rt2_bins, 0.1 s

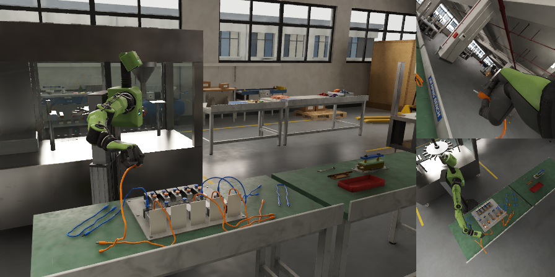R 359 -846 1205, 46 -27 -84, 82 -23 52, 0, tips 19 36 105, 19 56 107, 6 46 63, -10 44 56. Base. Camera 732 -2034 1629, -8 97 -24, 100 9 1

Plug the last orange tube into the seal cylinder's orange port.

0 129 137 125 126 131 143 255 128 130 127 129 127 127 128 128 128 128 128 128 128 128 128
